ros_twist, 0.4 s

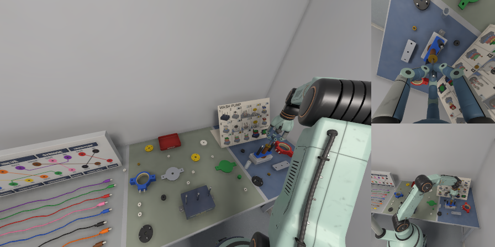R 352 -432 192, 0 0 -100, 100 -1 0, 1, tips 0 -8 147, 8 4 148, -8 4 147. Base. Camera 52 183 700, 73 -24 -64, -32 -95 0

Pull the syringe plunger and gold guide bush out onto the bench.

twist: {linear: {x: 0.000, y: 0.000, z: 0.010}, angular: {x: 0.00, y: 0.00, z: 0.00}}
gripper: {position: 0.001}
thumb: {thumb_x: 0.000, thumb_y: 0.000, thumb_z: 0.000}
index: {index_x: 0.000, index_y: 0.000, index_z: 0.000}
middle: {middle_x: 0.000, middle_y: 0.000, middle_z: 0.000}
cmd_vel: {linear: {x: 0.000, y: 0.000}, angular: {z: 0.000}}
